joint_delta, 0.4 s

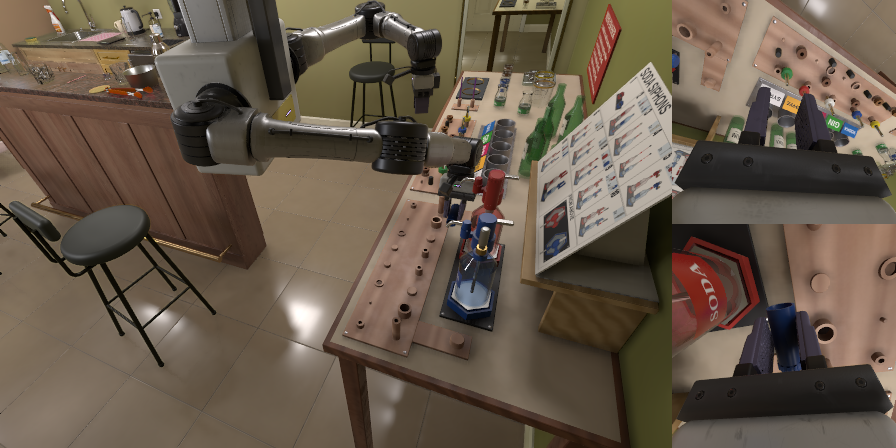R joints 83 -7 -119 61 -86 81 170, 535 37 88, -6 -32 -95, -98 19 0, 27. L joints 94 65 -95 124 91 -88 69, 418 299 283, 0 0 -100, -16 99 0, 29. Torso joints 457. Base. Camera 472 -793 751, -25 72 -65, 97 24 -10

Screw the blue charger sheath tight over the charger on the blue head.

R676502420634671460527496 L501500502500502497500500 T498 B500500500
